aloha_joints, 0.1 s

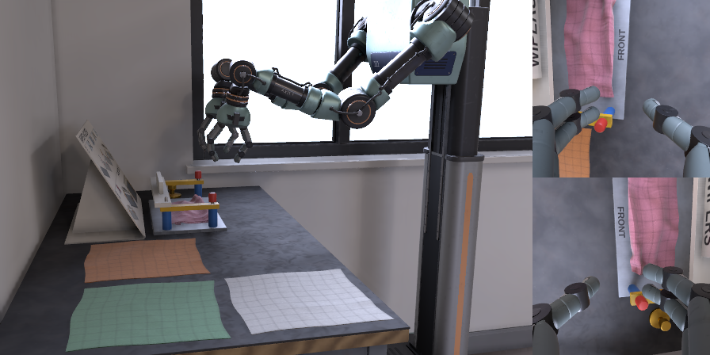R joints 39 -13 72 1 -102 5, 630 -91 186, 14 21 -97, 99 2 15, 43, tips 0 -31 146, 12 30 147, -12 29 147. L joints 38 -13 75 0 -103 7, 626 91 188, 15 -20 -97, -99 -2 -15, 44, tips 0 31 146, 12 -29 147, -12 -30 146. Torso joints 801. Base. Camera 845 1581 426, -21 -96 -19, -98 22 1
[0.659, -0.234, 1.302, -0.008, -1.790, 0.131, 0.35, 0.000, 0.031, 0.146, 0.012, -0.029, 0.147, -0.012, -0.030, 0.146, 0.681, -0.220, 1.261, 0.022, -1.783, 0.092, 0.34, 0.000, -0.031, 0.146, 0.012, 0.030, 0.147, -0.012, 0.029, 0.147, 0.801, 0.000, 0.000, 0.000]

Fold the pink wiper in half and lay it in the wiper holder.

[0.663, -0.234, 1.302, -0.008, -1.795, 0.132, 0.35, 0.000, 0.031, 0.145, 0.012, -0.030, 0.146, -0.012, -0.030, 0.146, 0.684, -0.221, 1.262, 0.021, -1.788, 0.093, 0.35, 0.000, -0.031, 0.146, 0.012, 0.030, 0.147, -0.012, 0.030, 0.147, 0.787, 0.000, 0.000, 0.000]
